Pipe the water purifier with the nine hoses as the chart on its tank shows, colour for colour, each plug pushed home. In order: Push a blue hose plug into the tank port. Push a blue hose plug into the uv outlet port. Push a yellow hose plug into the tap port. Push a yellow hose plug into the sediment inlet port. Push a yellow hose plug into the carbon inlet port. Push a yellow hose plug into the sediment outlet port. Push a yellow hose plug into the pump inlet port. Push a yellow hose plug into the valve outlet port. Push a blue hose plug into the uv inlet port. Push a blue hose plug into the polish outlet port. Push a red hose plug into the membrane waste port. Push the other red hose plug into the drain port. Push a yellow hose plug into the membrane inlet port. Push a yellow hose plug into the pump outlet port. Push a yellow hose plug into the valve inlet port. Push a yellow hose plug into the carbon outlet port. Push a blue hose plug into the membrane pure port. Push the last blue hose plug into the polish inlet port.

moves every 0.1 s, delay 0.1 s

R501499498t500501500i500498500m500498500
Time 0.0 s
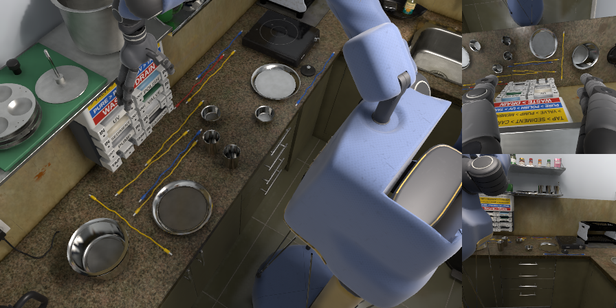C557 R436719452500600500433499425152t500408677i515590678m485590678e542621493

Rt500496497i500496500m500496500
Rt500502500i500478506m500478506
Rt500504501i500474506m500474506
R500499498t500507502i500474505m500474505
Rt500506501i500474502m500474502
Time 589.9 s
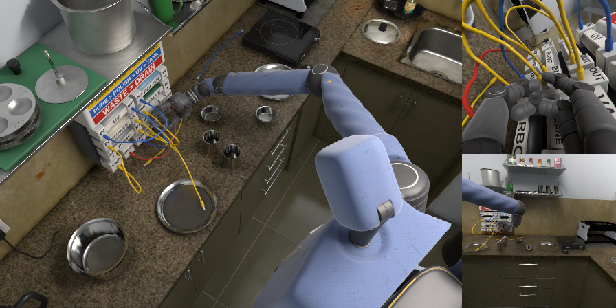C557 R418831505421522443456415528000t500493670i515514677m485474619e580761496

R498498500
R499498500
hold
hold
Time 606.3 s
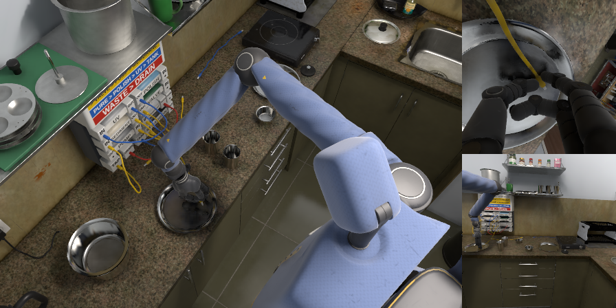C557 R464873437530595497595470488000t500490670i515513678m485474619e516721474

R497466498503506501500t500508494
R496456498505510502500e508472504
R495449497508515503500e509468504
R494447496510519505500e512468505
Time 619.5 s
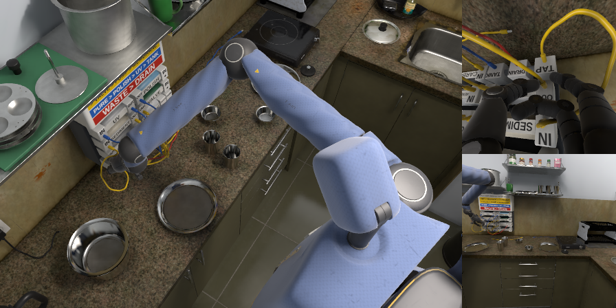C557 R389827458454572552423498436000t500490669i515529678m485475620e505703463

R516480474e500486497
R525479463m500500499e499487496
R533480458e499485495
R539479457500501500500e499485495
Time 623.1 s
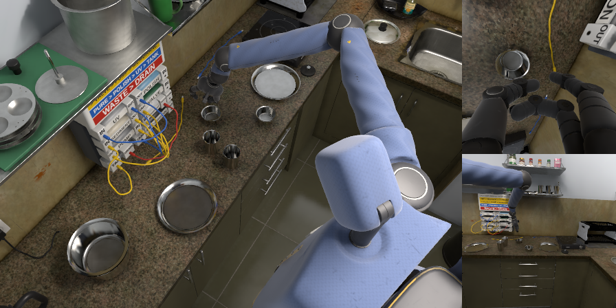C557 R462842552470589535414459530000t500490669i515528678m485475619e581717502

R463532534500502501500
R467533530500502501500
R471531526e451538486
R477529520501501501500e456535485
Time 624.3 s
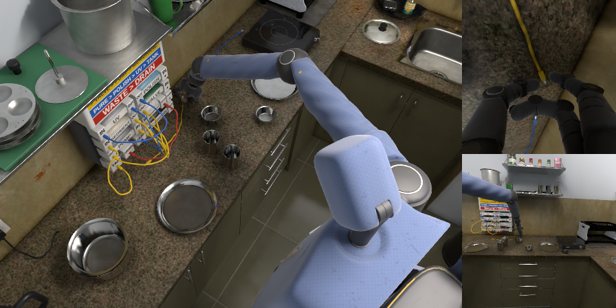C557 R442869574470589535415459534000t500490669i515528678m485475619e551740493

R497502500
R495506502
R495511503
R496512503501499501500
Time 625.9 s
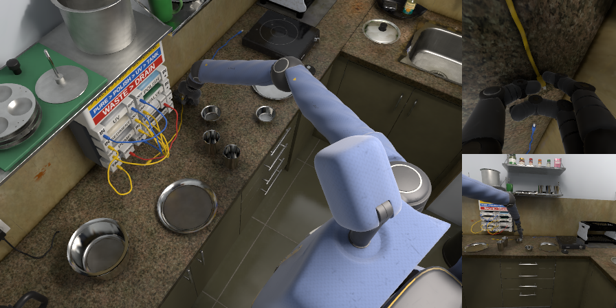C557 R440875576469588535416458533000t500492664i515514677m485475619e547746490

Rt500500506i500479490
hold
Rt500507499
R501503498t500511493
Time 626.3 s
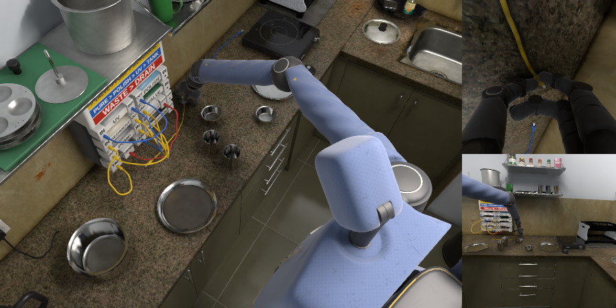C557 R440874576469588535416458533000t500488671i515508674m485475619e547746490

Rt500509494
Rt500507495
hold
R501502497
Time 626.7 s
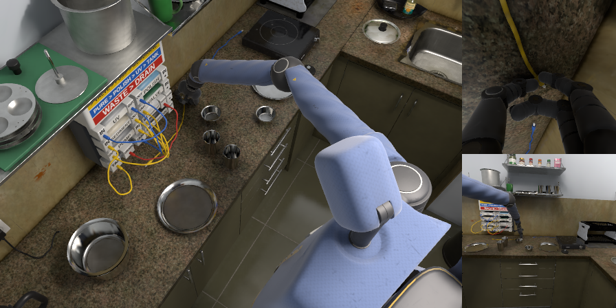C557 R440874577469588535416458533000t500488670i515508674m485475619e547746490

R501498496
R502492496
R505482495501501501500
R507471494501503502500
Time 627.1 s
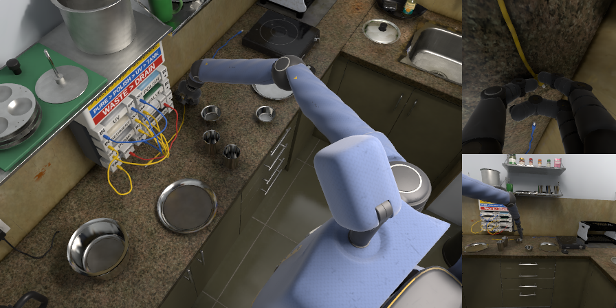C557 R441872576469588536416457533000t500486670i515507673m485475619e550744492

R509465494501503503500e520478510
R509464493501503504500
R511460493502504504500
R513456492502504505500
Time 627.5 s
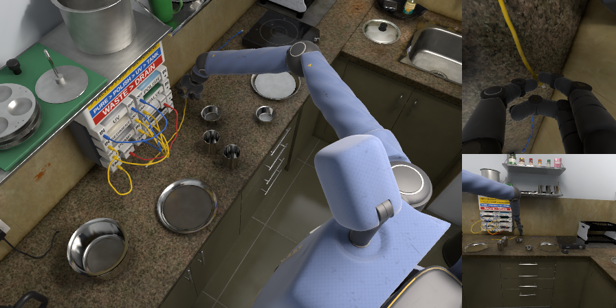C557 R445857573467586539420452536000t500486671i515506673m485475619e563733497

R514449493502504506500e536474510
R517445493502505507500e538474509
R517443492502506507500e538475507
R519448491501506508500e540481506
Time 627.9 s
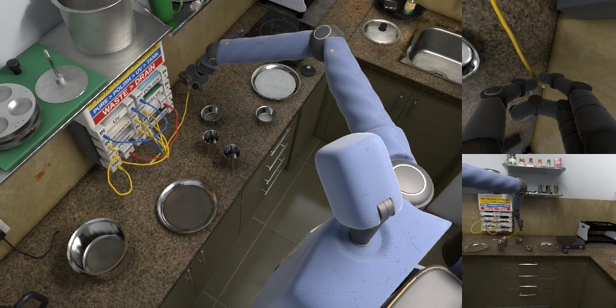C557 R451836571462581545428443540000t500486671i515506673m485475619e581721502

R517443493502507509500e542480503
R518445494502507510500e540484503
R518446494502507511500e542487501
R518444496503508513500e543490500
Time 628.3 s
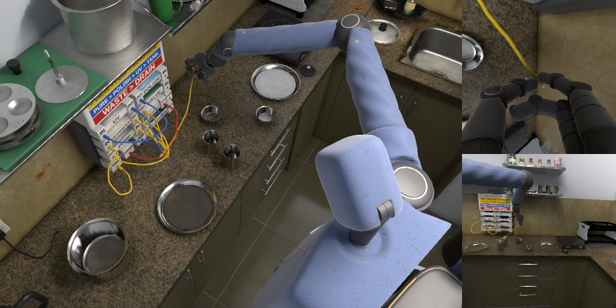C557 R459812569455573552442432545000t500486671i515506673m485475619e599712503

R517448497503509514500e541497499
R516451500503509516500e540499498
R513456502503509519500e539503497
R510461505503509521500
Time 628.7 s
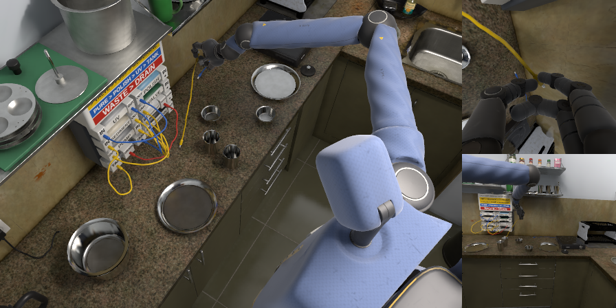C557 R466792569448559561465420548000t500486671i515506673m485475619e617710502

R507466508503509523500
R504472510502509524500
R502479512502508524500
R500484512503506523500e512520499
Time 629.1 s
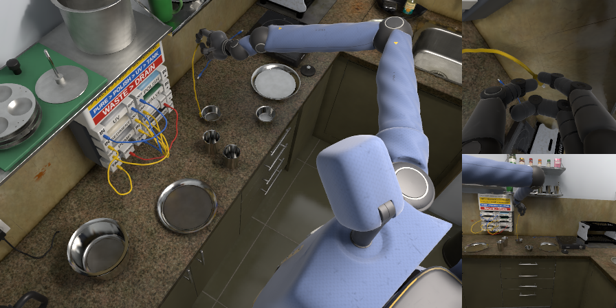C557 R468779574440539570499412548000t500486671i515506673m485475619e628717500

R499489510503504520500
R498492508502503517500
R498495508502502514500
R497499507501502512500
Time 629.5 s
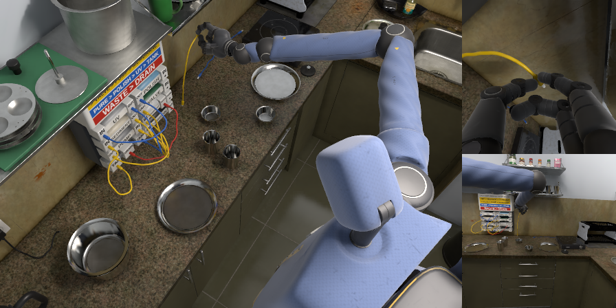C557 R467775579437522574523414546000t500486671i515506673m485475619e630723500

R497500505501501510500
R497500503501501507500
hold
hold
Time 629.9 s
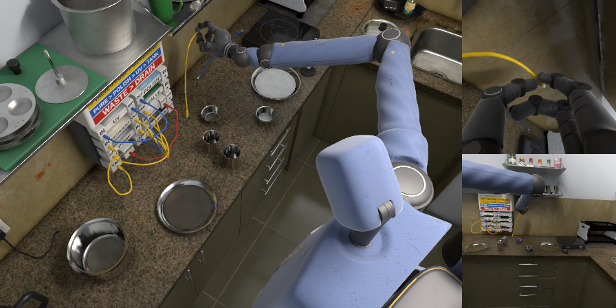C557 R466776581436516575532417545000t500486671i515506673m485475619e629726500

hold
hold
hold
hold
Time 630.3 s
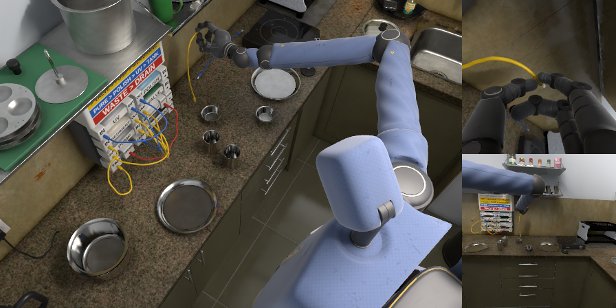C557 R466776581436515575532417545000t500486671i515506673m485475619e629726500

hold
hold
hold
hold
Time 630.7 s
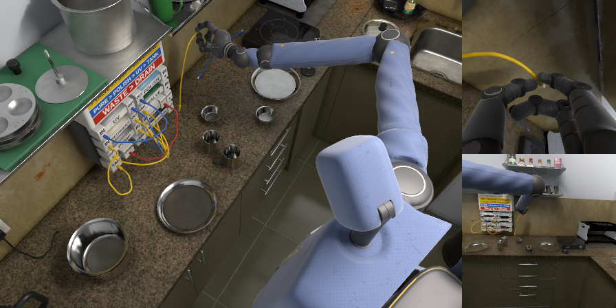C557 R466776581436515575532417545000t500486671i515506673m485475619e629726500

hold
hold
hold
hold
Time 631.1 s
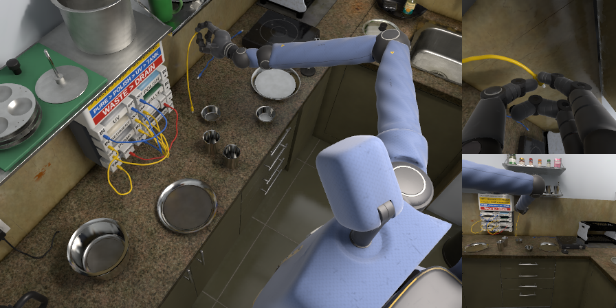C557 R466776581436515575532417545000t500486671i515506673m485475619e629726500

hold
hold
hold
hold
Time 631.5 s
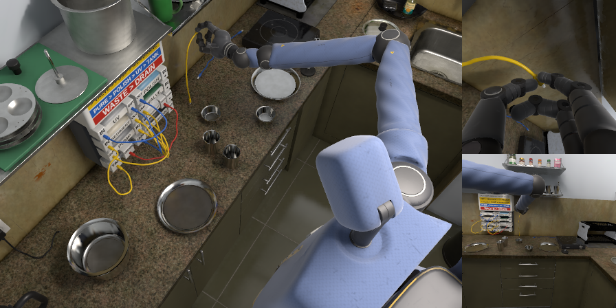C557 R466776581436515575532417545000t500486671i515506673m485475619e629726500

hold
hold
hold
hold
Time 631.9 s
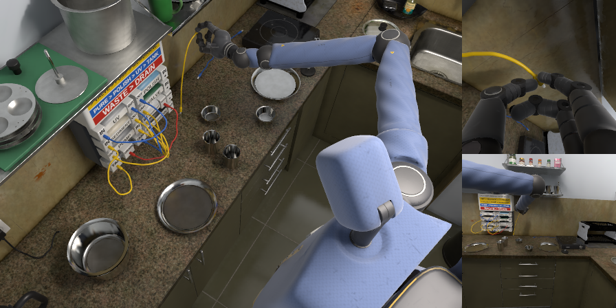C557 R466776581436515575532417545000t500486671i515506673m485475619e629726500

hold
hold
hold
hold
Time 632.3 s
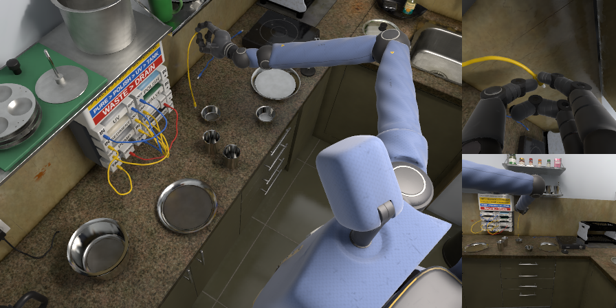C557 R466776581436515575532417545000t500486671i515506673m485475619e629726500

hold
hold
hold
hold
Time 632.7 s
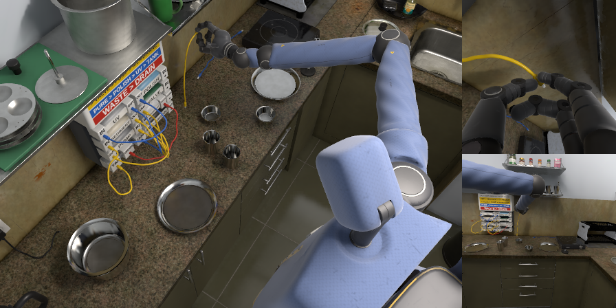C557 R466776581436515575532417545000t500486671i515506673m485475619e629726500

R500502500
R501508501500499500500
R502516500499498498500e498503500
R503522498498495496500e500501500
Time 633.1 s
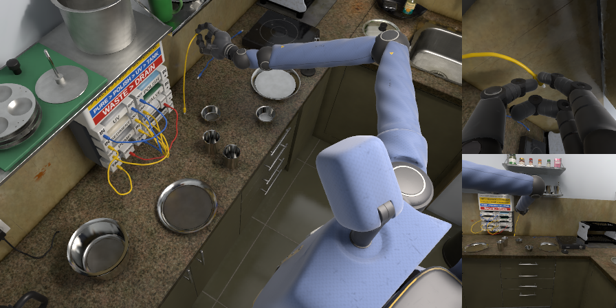C557 R467780582435517574531416546000t500486671i515506673m485475619e629727500

R503524489496491492500
R504525480493486488500
R504519472492482486500
R504515468492479486500e513486498
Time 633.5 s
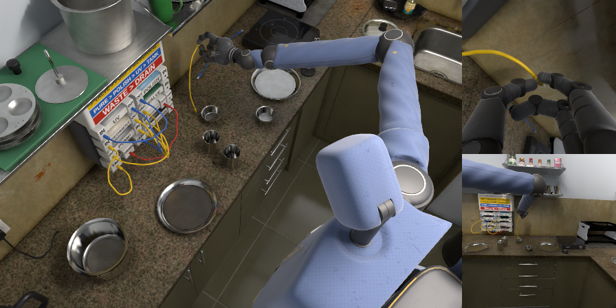C557 R468791575426532560509417556000t500486671i515506673m485475619e634725499

R502512466493478488500e508485498
R500509465493476490500
R498509466493475492500
R497511468493474494500
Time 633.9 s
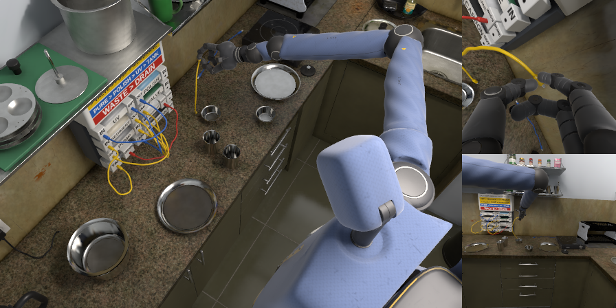C557 R468796560417547530478423560000t500486671i515506673m485475619e637720498

R494511469494474498500e489499503
R491511471495474500500
R488511472495473503500
R486513473495473505500
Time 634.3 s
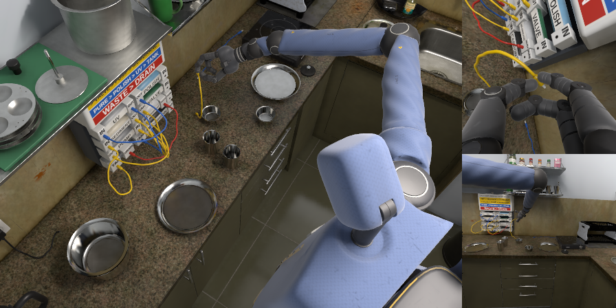C557 R464802548413549495456428553000t500486671i515506673m485475619e631721500

R484514475495475508500
R481513476496476511500
R480514478496477513500
R478514480495479514500
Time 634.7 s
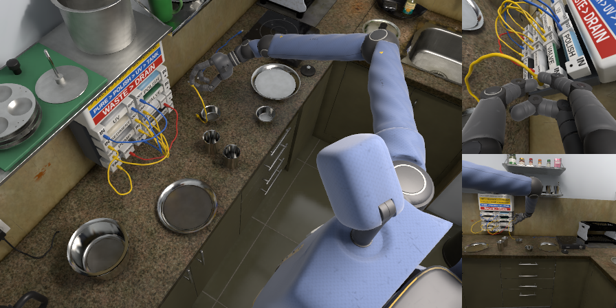C557 R457808538415536462450424541000t500486671i515506673m485475619e617731502

R477512484495483514500
R477511488496487513500
R478507494497491511500
R480504498498494508500
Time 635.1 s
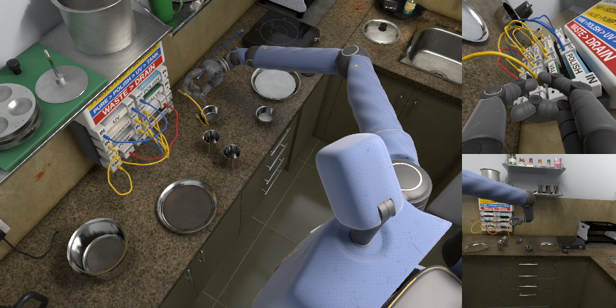C557 R448813533420518443456418536000t500486671i515506673m485475619e599748501

R486501501
R491499501
R496498500
R498498499
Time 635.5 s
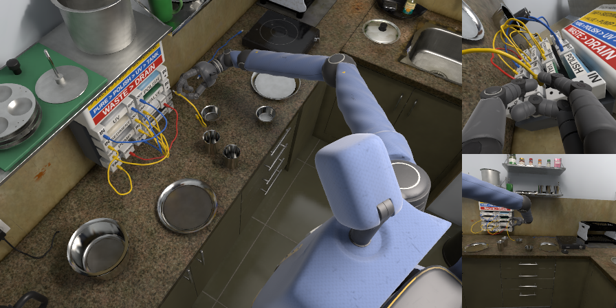C557 R444814534421515441458416535000t500486671i515506673m485475619e593752499

hold
hold
hold
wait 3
R499497499499500501500
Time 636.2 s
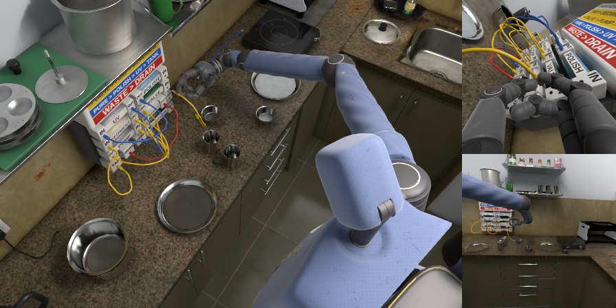C557 R443814534420515441458416536000t500486671i515506673m485475619e592752499

R497497501498500501500
R494497503496501501500
R492496505494502501500
R492497504495502501500
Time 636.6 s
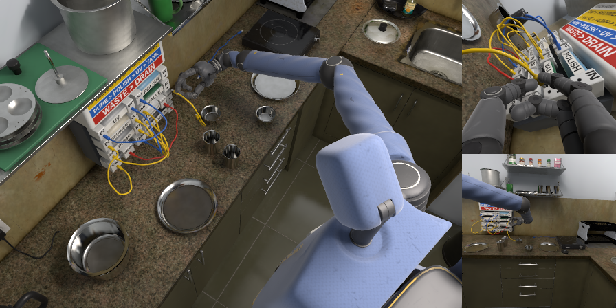C557 R442813536420511441459418539000t500486671i515506673m485475619e590757498

R493497503497501501500
R495498500
R496499498
R496498498
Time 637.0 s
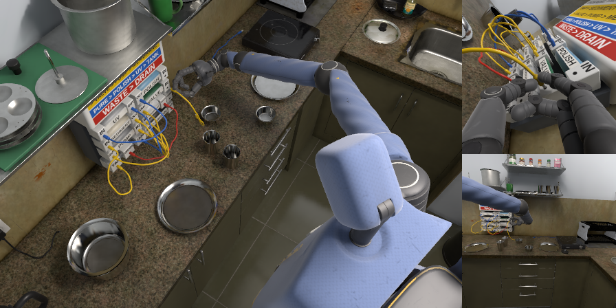C557 R439813537419508442461419543000t500486671i515506673m485475619e587759497

R496499498
R497499498
R498498499
hold
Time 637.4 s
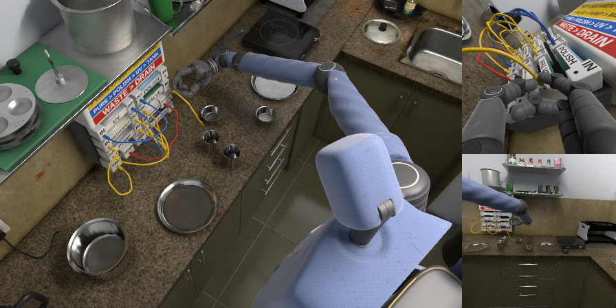C557 R438813537419508442461419543000t500486671i515506673m485475619e585759497

hold
Rt500506498
Rt500510494
Rt500511493
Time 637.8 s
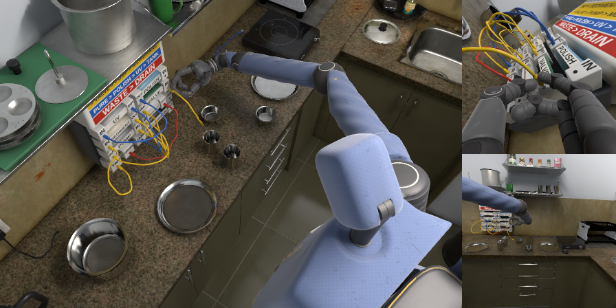C557 R438813538419508442461419543000t500486671i515506673m485475619e585759497

R500498499t500513493
R499498500t500514492
R499498500500502500500t500515492
R500497500500503500500
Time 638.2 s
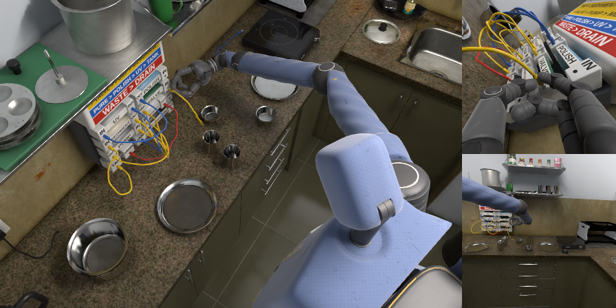C557 R437813538419508442461419543000t500486671i515506674m485475619e585760497

R501497500501503501500
R499497499501503501500
R498498499501508502500
R498498500502512502500
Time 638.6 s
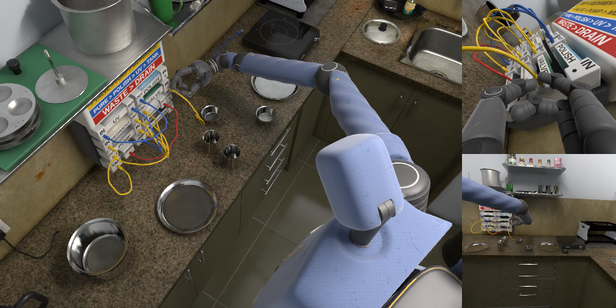C557 R437813538416508446464418545000t500487671i515506674m485475619e590760497

R498498501501509502500
R496498502501504501500
hold
hold
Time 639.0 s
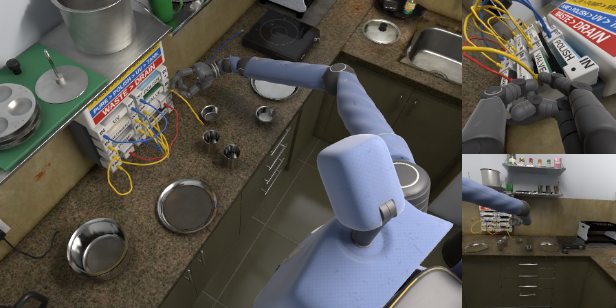C557 R437813539411507454470417546000t500487671i515506674m485475619e594761497

hold
hold
hold
Rt500505498
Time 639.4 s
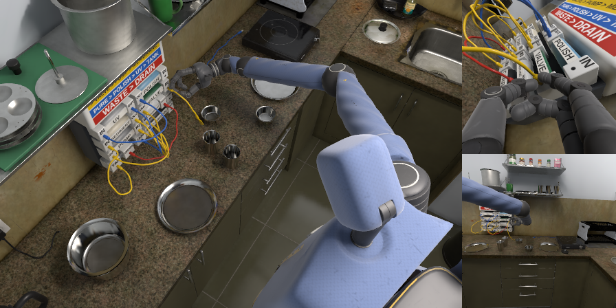C557 R437813539411507454470417546000t500487671i515506674m485475619e594761497

Rt500487502i500516503
Rt500486498
R498498499t500486498i500518504
Rt500500497i500515502
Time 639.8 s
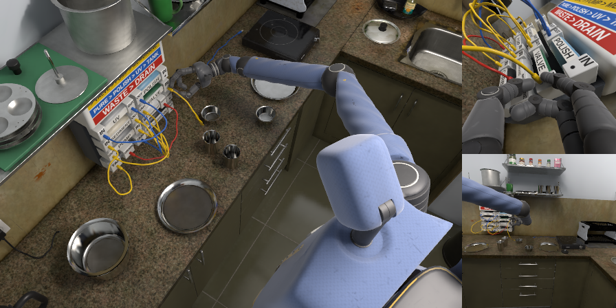C557 R436813540411507455470417547000t500475670i515518676m485475619e593761497

Rt500507499i500516503
Rt500508500i500519504
Rt500505501i500519504
Ri500516504
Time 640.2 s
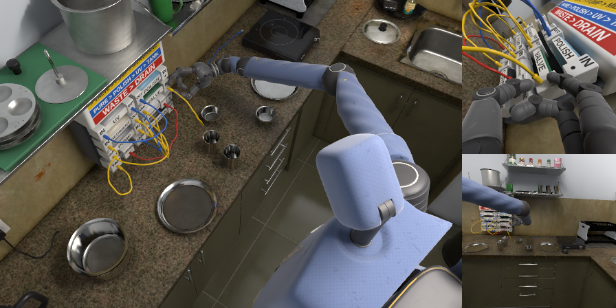C557 R436813539411507455470417546000t500480669i515525677m485475619e594761497

Rt500501501i500514504
Ri500512504
Rt500500501i500511504
Ri500510504
hold
R498498497500502501500e498502500
